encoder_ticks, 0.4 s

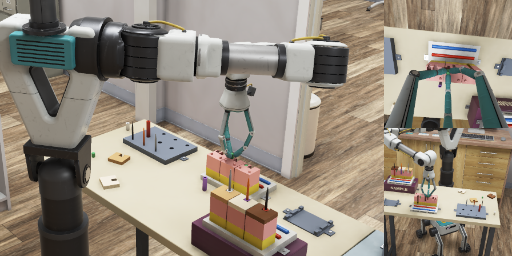R joints 82 80 -98 112 -98 76 2, 387 -368 104, 0 0 -100, -86 -52 0, 8, tips 0 -10 199, 10 5 199, -8 5 199. Torso joints 468. Base. Camera -1150 -524 902, 89 16 -42, 19 -98 3
2981,2962,933,3324,933,2912,2070,8,0,-10,199,10,5,199,-8,5,199,468,0,0,2048

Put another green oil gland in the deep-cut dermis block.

2972,2952,932,3283,978,2912,2028,0,0,-8,199,3,3,197,-3,2,197,468,0,0,2048
